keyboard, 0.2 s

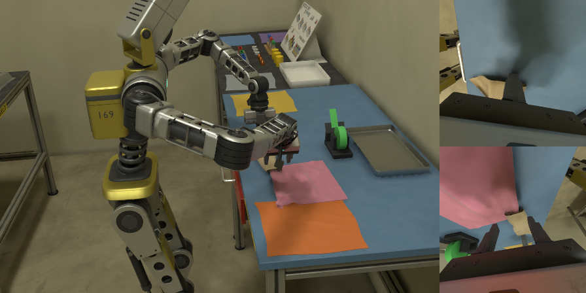R 140 763 1434, -4 82 57, -100 0 -7, 61. L 105 817 1691, 1 99 -15, 100 0 9, 0. Base. Camera 1713, -3 44 90, 100 6 0

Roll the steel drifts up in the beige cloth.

L> s5
